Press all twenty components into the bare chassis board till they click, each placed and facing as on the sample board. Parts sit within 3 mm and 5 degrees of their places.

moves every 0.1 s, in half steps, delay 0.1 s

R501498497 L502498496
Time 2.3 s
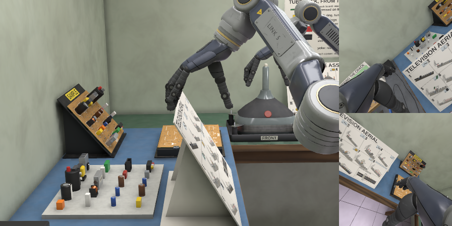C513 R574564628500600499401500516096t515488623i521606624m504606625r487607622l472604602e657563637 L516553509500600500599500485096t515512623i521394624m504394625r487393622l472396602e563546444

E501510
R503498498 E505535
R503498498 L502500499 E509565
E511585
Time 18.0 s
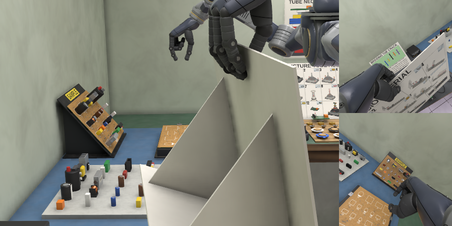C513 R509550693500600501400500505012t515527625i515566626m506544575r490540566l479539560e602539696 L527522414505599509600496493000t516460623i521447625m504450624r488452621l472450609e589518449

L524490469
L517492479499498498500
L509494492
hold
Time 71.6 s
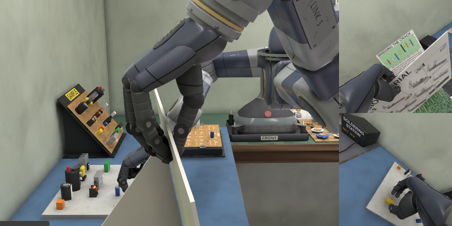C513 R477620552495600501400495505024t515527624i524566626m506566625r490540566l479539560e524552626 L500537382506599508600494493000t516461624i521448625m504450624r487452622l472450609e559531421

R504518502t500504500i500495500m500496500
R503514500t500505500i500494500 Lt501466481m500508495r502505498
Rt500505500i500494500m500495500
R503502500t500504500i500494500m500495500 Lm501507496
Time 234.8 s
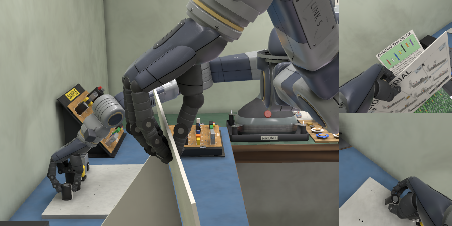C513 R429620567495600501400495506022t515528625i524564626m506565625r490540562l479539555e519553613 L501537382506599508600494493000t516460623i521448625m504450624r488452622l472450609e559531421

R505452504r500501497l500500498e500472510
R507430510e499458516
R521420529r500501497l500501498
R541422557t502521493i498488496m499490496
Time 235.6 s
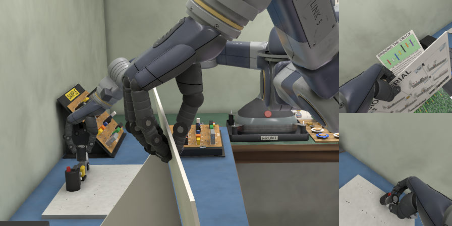C513 R442596587494600501400494506021t515528624i525564626m506564625r490542556l478541551e532538641 L501537382506599508600495493000t516460623i521448625m504450624r488452622l472450609e559532421

R572488608e583490589
R575498609e588496580
R573502610e594496570
R573506610e597504561
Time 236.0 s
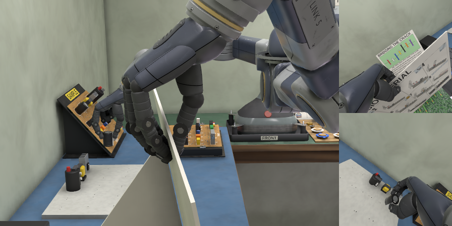C513 R455594607494600500400494506021t515528624i525564625m506564625r490543556l478542551e546536655 L500537382506599508600494493000t516460623i521448625m504450624r488452622l472450609e559531421

R572510608e600506551
R572512608e601508541
R574516607e605510534
R572518606e603518525
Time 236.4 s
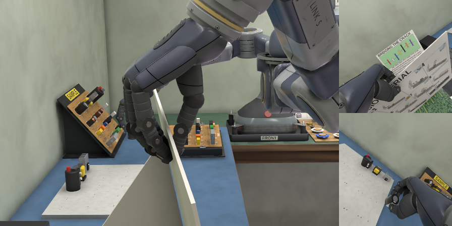C513 R473597634495600500400495506021t515528624i525564625m506564625r489543556l478542551e575538669 L500537382506599508600494493000t516460623i521448625m504450624r488452622l472450609e558531421

R570522605e594520514 Li498522488
R566524600e586522507
R561528589e573522502
R553528578e562526498
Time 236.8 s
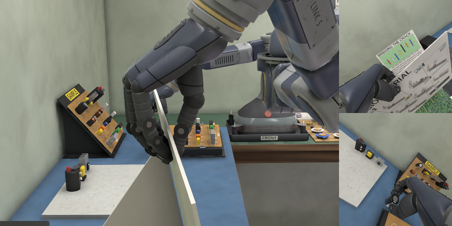C513 R488602656495600500400495506021t515528624i525564625m506564625r489543556l478542551e595543671 L501537382506599508600494493000t516460623i521448625m504450624r488452622l472450609e558531421

R544530565e544528496
R533530550e534524496
R524530534e522520497
R513524518t504525491i497486495e510516497
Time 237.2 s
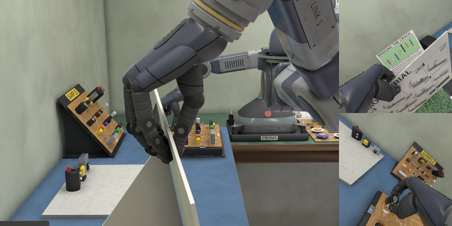C513 R496609669495600500400495506021t515528624i525564625m506564625r489543556l478542551e603548670 L501537382506599508600494493000t516460623i521448625m504450624r488452622l472450609e558531421

R505516507e502510499
R503508500e500502500
R503502500500498500500
hold
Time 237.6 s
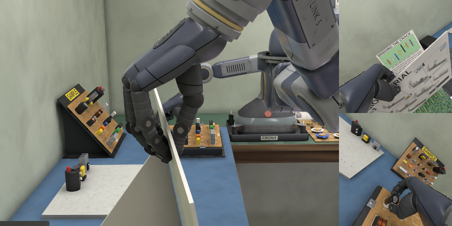C513 R497612670495600500400495506021t516528624i524564625m506564625r489543556l478542551e603550670 L501537382506599508600494493000t516460623i521448625m504450624r488452622l472450609e558531421

hold
hold
hold
hold
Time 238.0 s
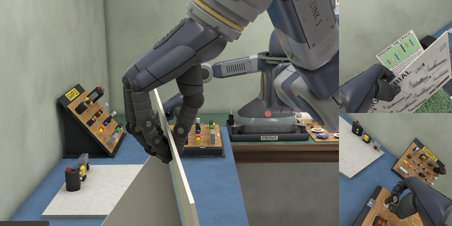C513 R497612670495600500400495505021t516528624i524564625m506564625r489543556l478542551e603550670 L501537382506599508600494493000t516460623i521448625m504450624r488452622l472450609e558531421

R502500499
hold
hold
hold
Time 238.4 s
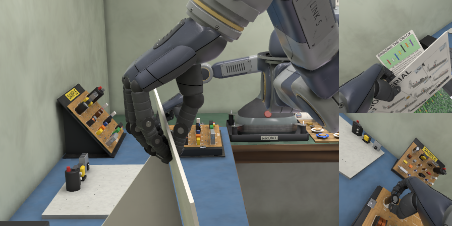C513 R497612670495600500400495505021t516528624i524564625m506564625r489543556l478542551e603550670 L501537382506599508600494493000t516460623i521448625m504450624r488452622l472450609e558531421

R501500502
R502502503499502498500
R502504503
R501504502
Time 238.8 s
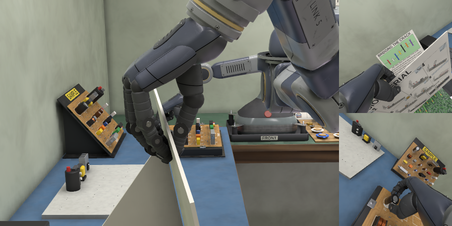C513 R497612670496600500400496506021t516528624i524564625m506564625r489543556l478542551e602550670 L501537382506599508600494493000t516460623i521448625m504450624r488452622l472450609e558531421

R503504500
R503506500
R503506500
R501506502
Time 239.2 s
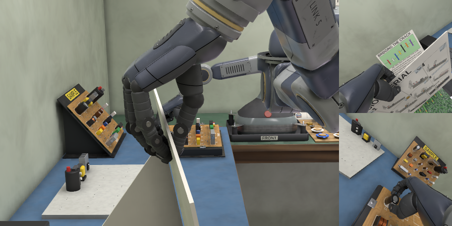C513 R497614670496600500400496506021t516528624i524564625m506564625r489543556l478542551e602551670 L501537382506599508600494493000t516460623i521448625m504450624r488452622l472450609e558531421

hold
hold
hold
R503512500
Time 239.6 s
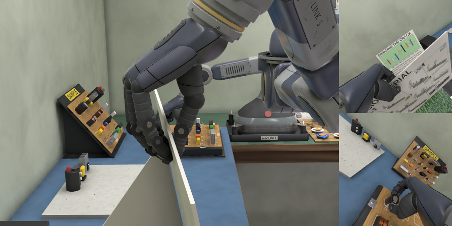C513 R497614670495600500400495506021t516528624i524564625m506564625r489543556l478542551e602551670 L501537382506599508600494493000t516460623i521448625m504450624r488452622l472450609e558531421

R503518500
R504524502
R504530502
R504532502t502526491m500490496 Li498521489m500509495
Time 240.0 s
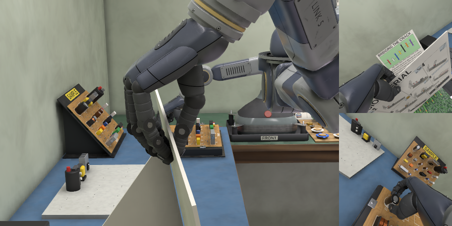C513 R497614670494600500400494506021t516527624i524563625m506563624r489543556l478542551e602552670 L501537381506599509600495493000t516460623i521448625m504450624r488452622l472450609e558531421

R504536502
hold
Lt502466481i498522488m502505497
Lm502504498
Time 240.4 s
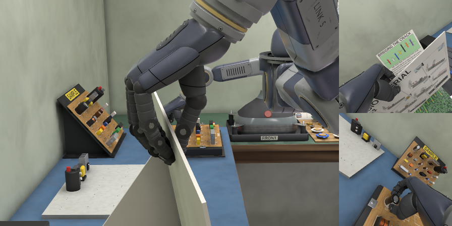C513 R497615670494600500400494506021t515528624i524563625m506563624r489543556l478542551e602553670 L501537381506599509600495493000t515460623i521447625m502450624r488452622l472450609e558531421

hold
R504530502 Lm502507496
R504520502
R504508502e498492501 Lm501509495
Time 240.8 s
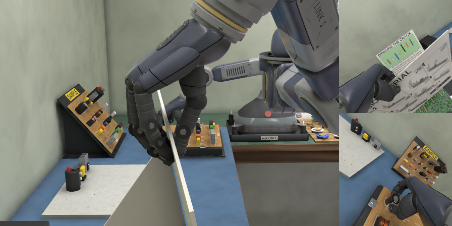C513 R497615670494600500400494506021t515528624i524564625m506564624r489543556l478542551e602552670 L501537381506599509600495493000t515460623i521447625m504449624r488451622l472450609e558531421

R503502500 Lm501510494
R503496500
R503494500 Lm501508496
R503494500 Lm500511494
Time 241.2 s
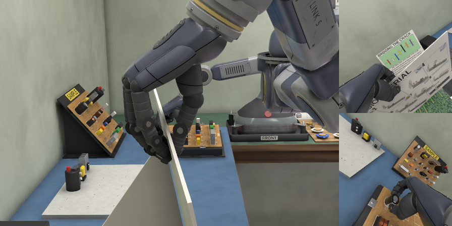C513 R497614670496600500400496506021t516528624i524564625m506564625r489543556l478542551e602551670 L500537382506599508600494493000t515460623i521447625m505449624r488451622l472450609e558531421

hold
Lm502506497
hold
hold
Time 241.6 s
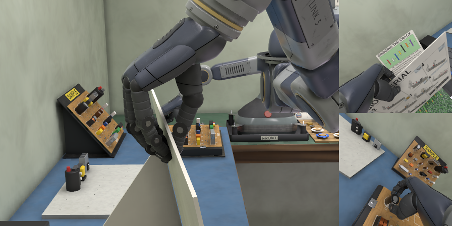C513 R497614670496600500400496506021t516528624i524564625m506564625r489543556l478542551e602551670 L500537382506599508600494493000t515460623i521447625m503450624r488452622l472450609e558531421

R503496500t501513497i499493498m500494498 Lt502467482m501509495
R503498500t500499500i500499500m500499500
R503500500t500499500i500502500m500501500
Rt500498500i500503500m500503500 Lm502506496
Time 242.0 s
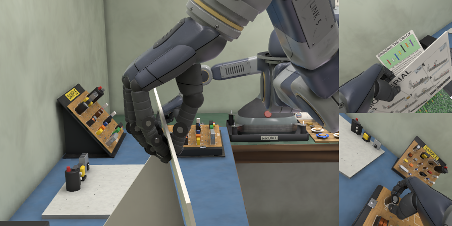C513 R497614670495600500400495506024t516526624i525565626m507565625r489543556l478542551e602551670 L501537382506599508600494493000t515460623i521447625m502450624r488451622l472450609e558531421

Rt500497500i500504500m500504500
Rt500494500i500506500m500507500r500499502l500499501
Rt500496500i499505500r500498506l501497503 Lm502508496
Rr500499505l501498505
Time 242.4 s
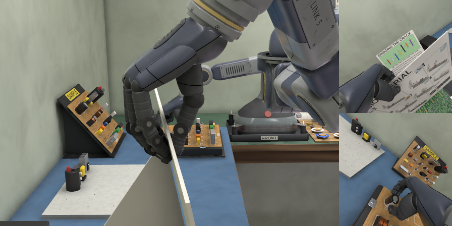C513 R497614670496600500400496506034t516522624i525571626m507571625r490542557l478541551e602551670 L501537382506599508600494493000t515460623i521447625m503449624r488451622l472450609e558531421

R503498500 Lm501509495
R503486500r500500502 Lm501510494
R500470500t499500500r500500502l500500502
R491452491
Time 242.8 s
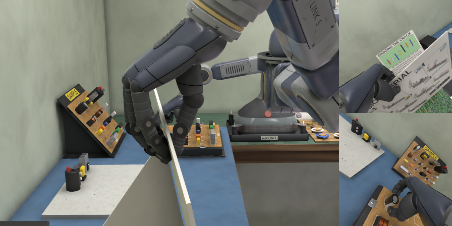C513 R497612670496600500400496506037t516521624i524573626m507573625r490541562l478539556e602549670 L500537382506599508600494493000t515460623i521447625m505449624r488451622l472450609e558531421

R478440476t500497500i500504500m500503500r500500502l500500502e479458505 Lm500512493
R456442452r500500502e457454506
R435450433t500497500r500500502l501500502e429462504 Lm500510494
R423466422e413468498 Lm503505498
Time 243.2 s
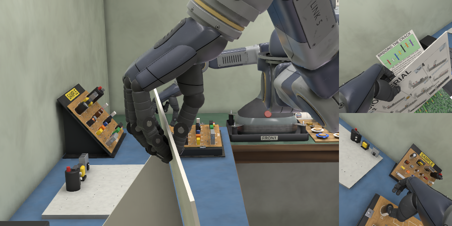C513 R489600662495600500400495506042t515518624i524576626m507576625r490541564l478539558e593541671 L501537382506599508600495493000t515460623i521447625m502450623r488452622l472450609e558531421

R418480419r500499501e407476493
R417490414501500502500e398488484
R417498414e398494477 Lm501509494
R418508416e399502469 Lm501511493
